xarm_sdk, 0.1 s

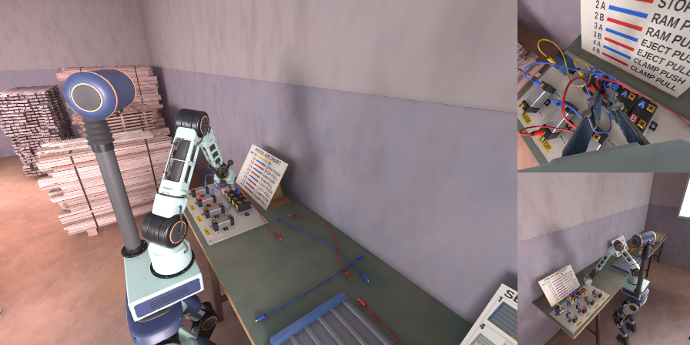R 455 452 137, 42 49 -76, 75 -66 0, 13. Base. Camera -15 -695 818, 45 78 -43, 86 -50 -2
arm.set_servo_cartesian([454.9, 452.1, 136.8, 179.9, -40.2, 49.0])
arm.set_gripper_position(77)
base.move(0.0, 0.0, 0.0)

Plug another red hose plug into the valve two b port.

arm.set_servo_cartesian([453.9, 451.0, 125.8, 180.0, -39.5, 49.0])
arm.set_gripper_position(0)
base.move(0.0, -0.2, 0.0)
